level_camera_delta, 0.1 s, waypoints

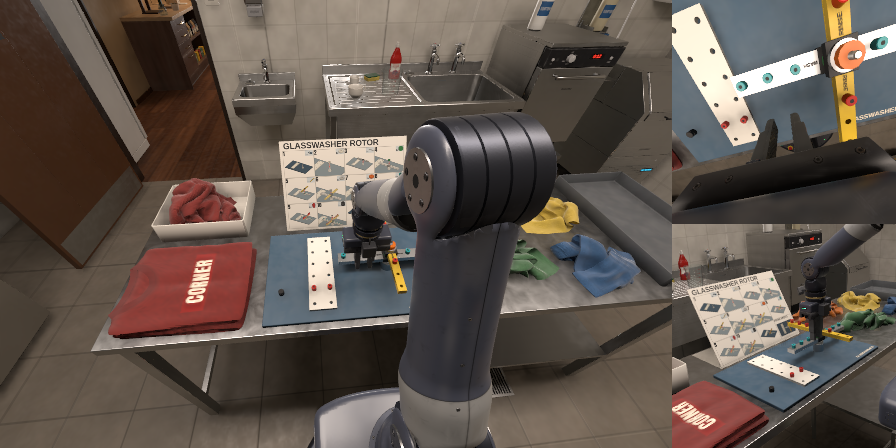R 73 591 444, 0 100 0, 100 0 9, 22. Base. Head -6 45. Camera 706, 0 71 71, 100 0 0

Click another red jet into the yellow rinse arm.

R423540486500499500500 B500499500 E498500
